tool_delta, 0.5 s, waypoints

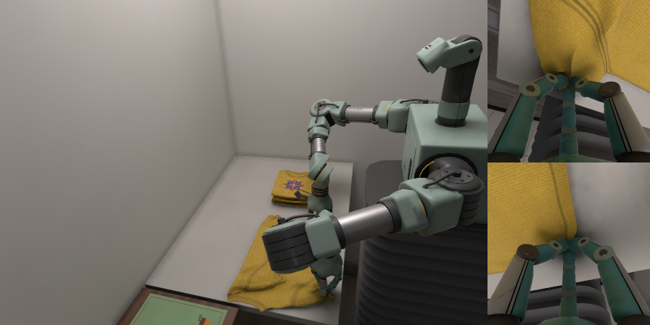R 206 853 1008, 0 100 0, 91 0 42, 1, tips 0 -10 146, 7 4 148, -6 4 147. L 167 849 715, 0 100 0, -60 0 80, 2, tips 0 9 146, 9 -4 146, -6 -3 147. Base. Camera 871, -5 48 88, 100 10 0

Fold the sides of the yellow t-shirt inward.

R507493481500501525541t500530479i463479463m535479465 L512521450500500514538t500471479i465519468m535520465 B500500500
